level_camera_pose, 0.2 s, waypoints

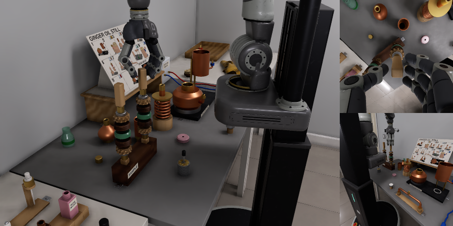R -98 344 1021, 0 100 -1, 90 1 43, 36, tips 0 -31 176, 30 28 178, 0 29 178, -30 28 178. Base. Camera 1477, 0 44 90, 100 0 0
R476586505500600499590501543036t500500500i500500500m500500500r500500500 B500500500

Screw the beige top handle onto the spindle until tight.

R476586505500600499576501565041t500497500i500504500m500503500r500504500
